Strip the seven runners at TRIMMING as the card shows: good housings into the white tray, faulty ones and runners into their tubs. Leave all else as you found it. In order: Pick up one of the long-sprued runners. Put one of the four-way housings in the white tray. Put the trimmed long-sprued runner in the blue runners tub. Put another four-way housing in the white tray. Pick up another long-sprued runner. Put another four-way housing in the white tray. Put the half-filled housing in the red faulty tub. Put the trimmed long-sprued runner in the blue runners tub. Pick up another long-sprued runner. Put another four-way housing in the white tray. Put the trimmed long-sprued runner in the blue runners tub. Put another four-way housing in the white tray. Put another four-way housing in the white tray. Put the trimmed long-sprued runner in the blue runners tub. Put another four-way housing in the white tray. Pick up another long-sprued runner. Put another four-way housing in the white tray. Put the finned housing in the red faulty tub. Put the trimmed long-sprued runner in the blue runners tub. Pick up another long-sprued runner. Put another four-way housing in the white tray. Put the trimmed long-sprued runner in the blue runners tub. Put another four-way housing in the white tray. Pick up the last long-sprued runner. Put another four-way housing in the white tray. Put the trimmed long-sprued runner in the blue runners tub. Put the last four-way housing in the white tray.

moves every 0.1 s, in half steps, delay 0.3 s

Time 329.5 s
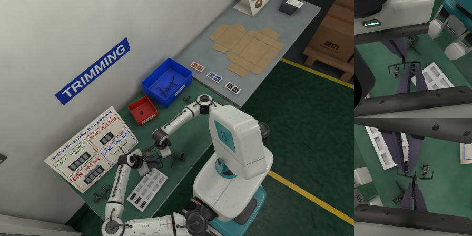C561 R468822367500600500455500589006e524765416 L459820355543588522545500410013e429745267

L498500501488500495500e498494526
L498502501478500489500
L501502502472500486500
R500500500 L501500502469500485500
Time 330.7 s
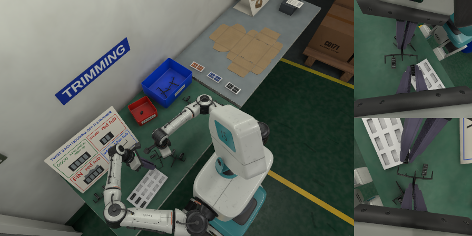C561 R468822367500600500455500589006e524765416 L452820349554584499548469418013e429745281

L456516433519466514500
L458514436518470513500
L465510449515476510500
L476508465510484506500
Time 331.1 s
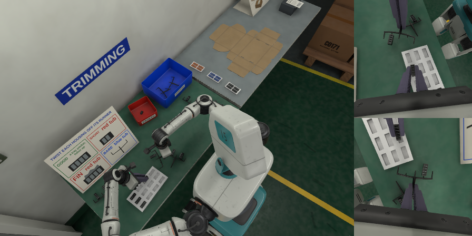C561 R468822367500600500455500589006e524765416 L441823334538589523570488430013e432745251

L488506482504492503500
hold
L500500500500500500500
L500500500
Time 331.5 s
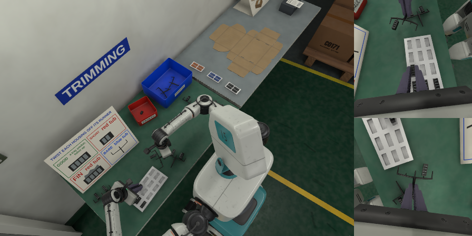C561 R468822367500600500455500589006e524765416 L435825324528588538581500441013e442749231

hold
L500502500
L499510503
L497518504
L498520501
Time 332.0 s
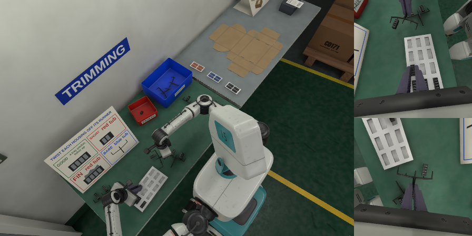C561 R468822367500600500455500589006e524765416 L434825324527588538581500442013e442750230

L500516500
hold
L500502500
hold
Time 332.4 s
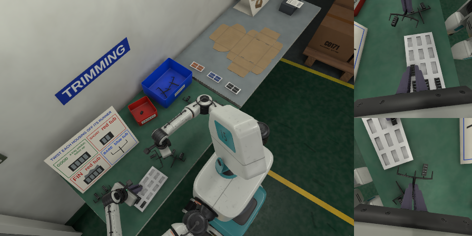C561 R468822367500600500455500589006e524765416 L434829324528588538581500442013e442750231

hold
L500500500500502500510
hold
L500500500500500500500
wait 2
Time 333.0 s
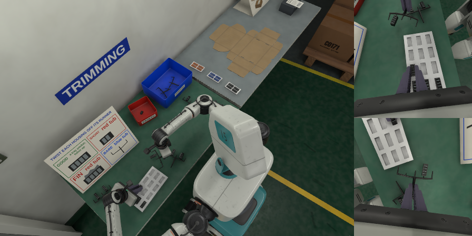C561 R468822367500600500455500589006e524765416 L434829324528588538581500441013e441750231

hold
L499488503e498490505
L502468508500502500500
L506460524501508502500
L514468550500518500500
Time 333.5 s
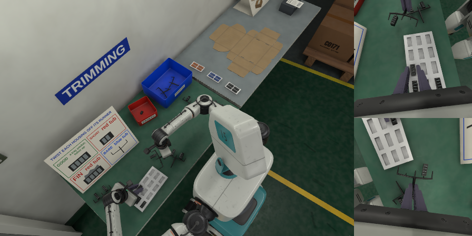C561 R468822367500600500455500589006e524765416 L434829324528588538581500441023e441750231

L516476571498526501500
L520478585498530501500
L522476590500532500500e463478607
L524474594502532499500
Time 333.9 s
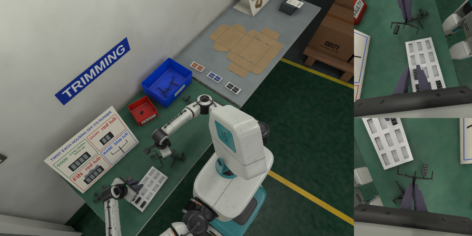C561 R469822367500600501455500589006e524765416 L436822330530588536577500436023e439747236

L525476591502532499500
L532482587504530498500
L537490571504520498500
L539498545503508501500
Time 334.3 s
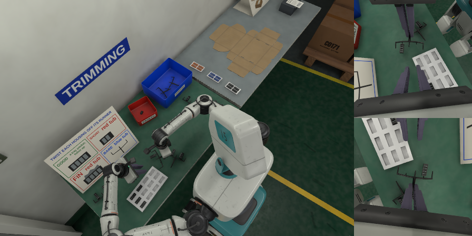C561 R468822367500600501455500589006e524765416 L440817349538589527559500419023e430743259

L529504523501502502500e502494520
L514504508e501494506
Le500498500
L499498498502500499500
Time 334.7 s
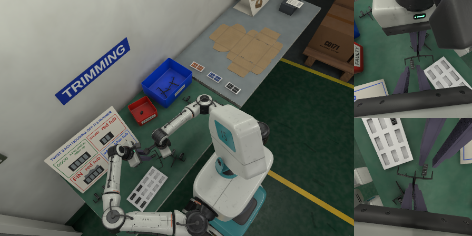C561 R468822368500600500455500589006e524765416 L448815365542588522545500411023e429743276

L500500500
hold
L502508504502500499500
L507520505503500496500
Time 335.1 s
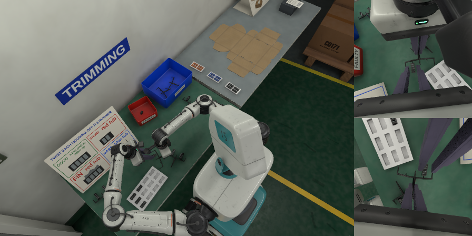C561 R468822367500600500455500589006e524765416 L450815366542588522545500411023e429742277

L510526506503500494500
L510524506503500494500
L506516503
hold
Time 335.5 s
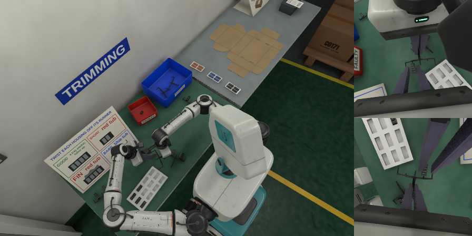C561 R468822367500600500455500589006e524765416 L451817366544587523545501411023e429744277

L500502500
hold
hold
L500500500500500500477
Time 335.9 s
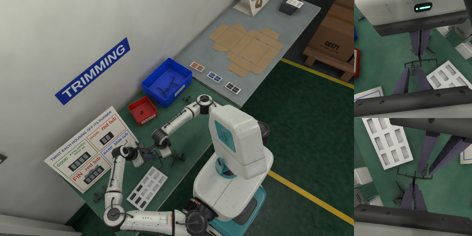C561 R468822367500600500455500589006e524765416 L452821367546585524545501411023e429747278

hold
hold
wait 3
L500500500494500497500
L500500500481502490500
